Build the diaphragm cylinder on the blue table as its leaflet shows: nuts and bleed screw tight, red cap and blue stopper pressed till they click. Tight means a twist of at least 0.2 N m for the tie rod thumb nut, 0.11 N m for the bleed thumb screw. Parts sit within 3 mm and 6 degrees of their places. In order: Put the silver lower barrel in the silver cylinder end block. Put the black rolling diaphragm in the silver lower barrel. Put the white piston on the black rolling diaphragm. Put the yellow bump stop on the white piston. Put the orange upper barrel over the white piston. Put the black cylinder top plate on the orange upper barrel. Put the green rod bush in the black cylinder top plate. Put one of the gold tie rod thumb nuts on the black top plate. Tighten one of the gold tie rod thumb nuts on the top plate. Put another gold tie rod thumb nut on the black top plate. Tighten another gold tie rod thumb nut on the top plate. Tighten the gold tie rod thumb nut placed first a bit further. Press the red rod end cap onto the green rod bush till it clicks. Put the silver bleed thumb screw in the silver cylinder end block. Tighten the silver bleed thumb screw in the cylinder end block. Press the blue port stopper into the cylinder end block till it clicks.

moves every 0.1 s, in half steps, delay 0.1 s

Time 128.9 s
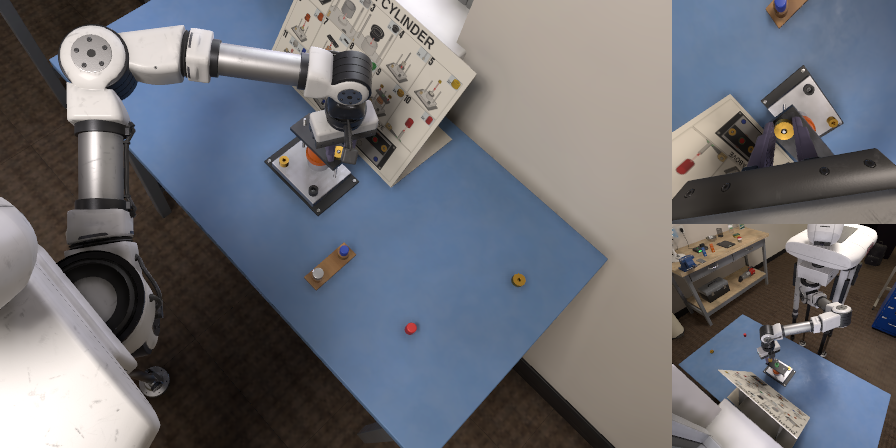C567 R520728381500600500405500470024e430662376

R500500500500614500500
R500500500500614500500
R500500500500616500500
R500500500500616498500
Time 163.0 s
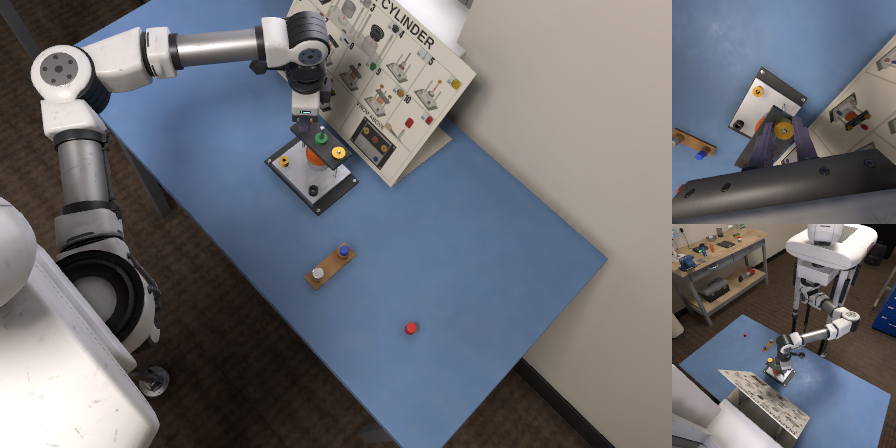C567 R503727399500600500509500600024e416674377

R502500500502612500500
R502500500502612500500
R500500500502612500500
R500500500500612500500
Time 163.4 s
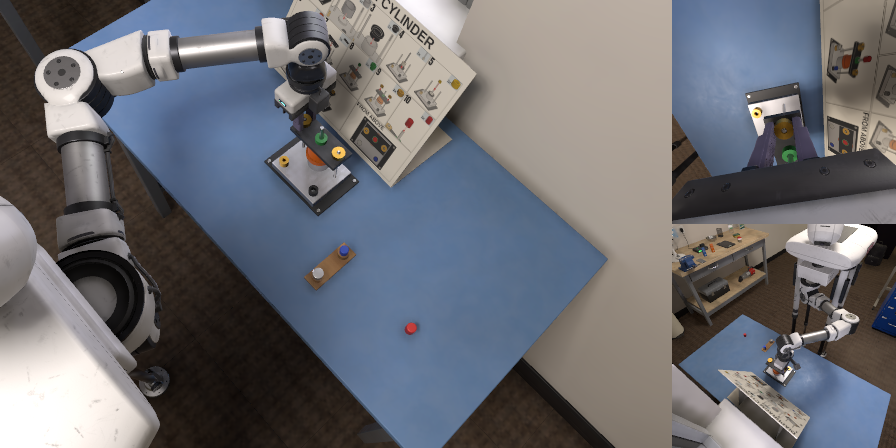C567 R503728399500600500578500563024e416677377

R500500500500612500500
R500498500500612500500
R500500500500612500500
R500500500502612500500
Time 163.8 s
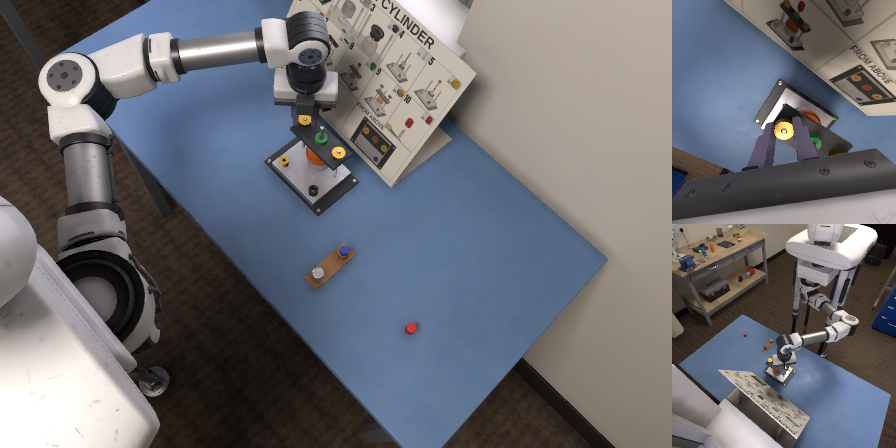C567 R504728399500600500599500489024e416679378

R500500500502612500500e502516502
R500500500500592500510
R498498500500558500508
R498498500500504500500
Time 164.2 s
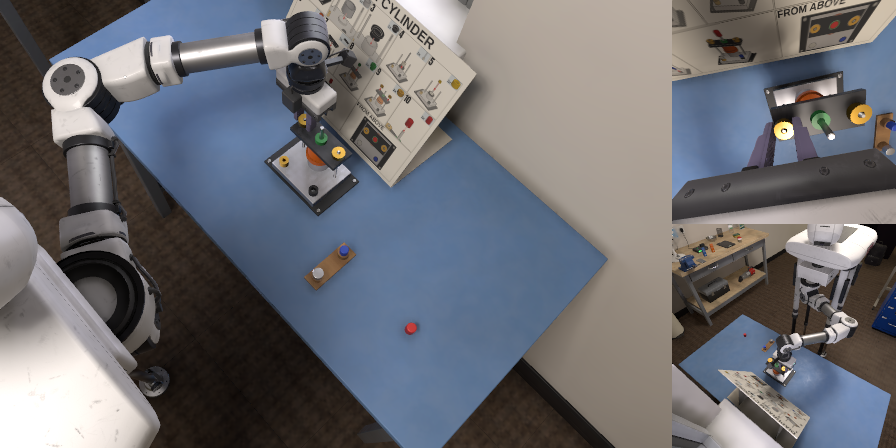C567 R504728399500600500565500424024e416682378

R498498500500442500500
R500500500500402500500
R502502500500390500500
R502500500500388500500
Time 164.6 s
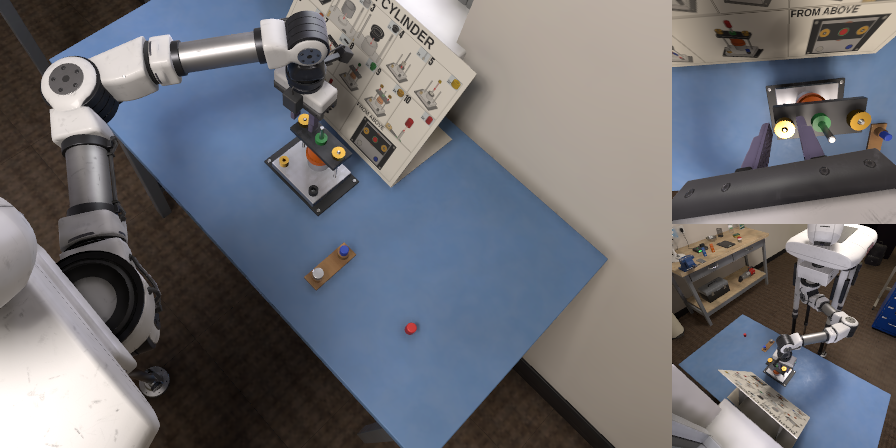C567 R503727399500600500583500444034e416681378

R500500500498388500500
R498500500498388498500e496494498
R500500500500388498500
R500500500500388500500
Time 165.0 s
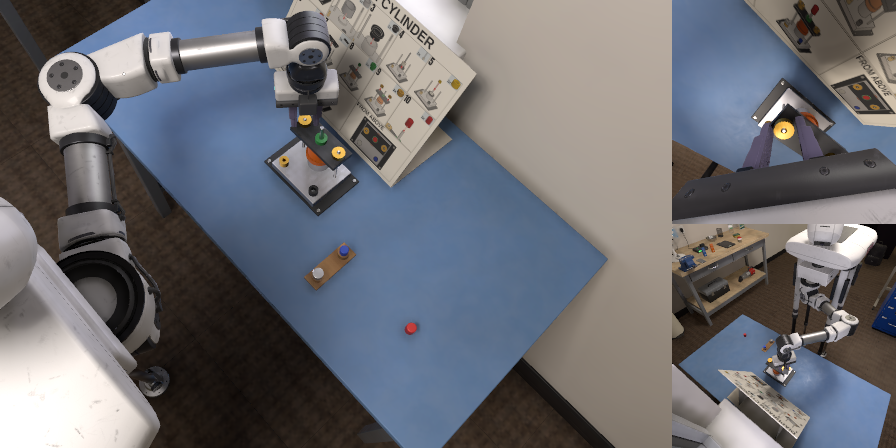C567 R504728399500600500598500520032e416679378

R500500500498388500500
R500500500498388500500
R500500500500388500500
R502500500500388500500
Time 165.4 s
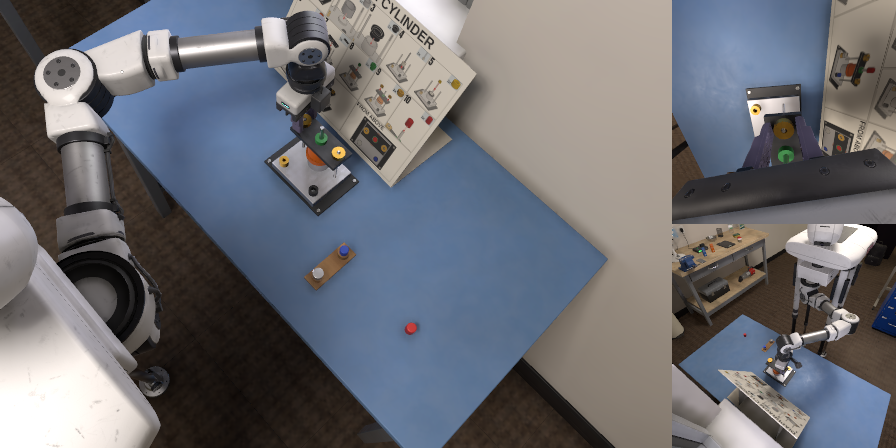C567 R503728399500600500554500584032e416676377

R500500498500390498500e498490498
R500500500500390498500
R500500500500388500500
R500500500498388500500
